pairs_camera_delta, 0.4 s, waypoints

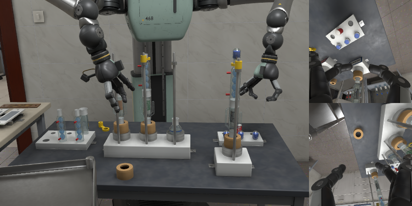R -113 -1 1121, 36 90 25, 17 -33 93, 73, tips 0 -46 145, 23 101 131, 0 45 146, -23 103 129. L 422 -12 1335, -15 98 13, 75 20 -63, 35, tips 0 27 129, 23 -100 131, 0 -25 130, -23 -102 129. Base. Camera 611, -3 -95 -31

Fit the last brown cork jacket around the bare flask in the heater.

R: position x=+5 y=+154 z=+50 rotation rx=-0.6 ry=+22.6 rz=+7.6 grip=+1 thumb thumb_x=+0 thumb_y=+0 thumb_z=+0 index index_x=+0 index_y=+2 index_z=-2 middle middle_x=+0 middle_y=+0 middle_z=+0 ring ring_x=+0 ring_y=+1 ring_z=+0 | L: position x=+0 y=+0 z=+0 grip=+1 thumb thumb_x=+0 thumb_y=+0 thumb_z=+0 index index_x=+0 index_y=-3 index_z=-3 middle middle_x=+0 middle_y=-1 middle_z=+0 ring ring_x=+0 ring_y=+1 ring_z=+0 | base forward=+0 left=+0 turn_left=+0.0
